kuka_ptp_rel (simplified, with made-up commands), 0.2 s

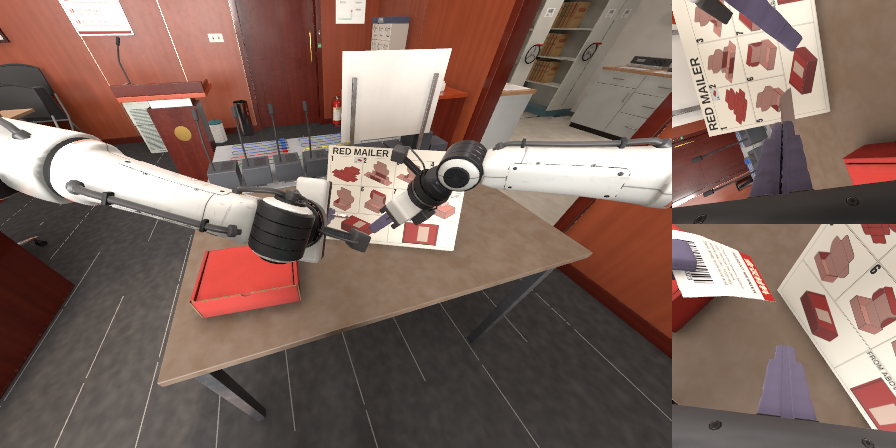R joints 103 36 -110 97 91 -45 16, 575 -74 164, 37 38 -85, 72 -69 0, 0. L joints 105 26 -109 123 38 -76 11, 541 41 229, 81 -13 -57, -57 9 -82, 0. Torso joints 371. Base. Head 3 42. Camera 154 5 547, 74 4 -67, 5 -100 0

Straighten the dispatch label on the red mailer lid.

R: PTP_REL {A1 -0.03, A2 0.05, A3 0.01, A4 -0.03, A5 0.03, A6 0.01, A7 -0.10}
SET_base({forward 0.0, left 0.0, turn_left 6.20})
